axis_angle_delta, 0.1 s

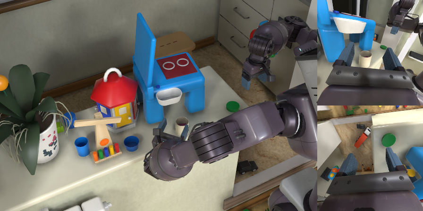R 462 116 1006, 0 0 -100, -9 100 0, 75. L 408 501 991, 62 -76 19, -77 -64 -1, 75. Camera -467 952 2064, 65 -29 -70, -44 -90 -4

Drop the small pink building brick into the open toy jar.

right position: 0.0 0.0 0.0
left position: -1.3 1.4 0.7; rotation: 0.42 0.29 -0.86 1.2; gripper: 7.7
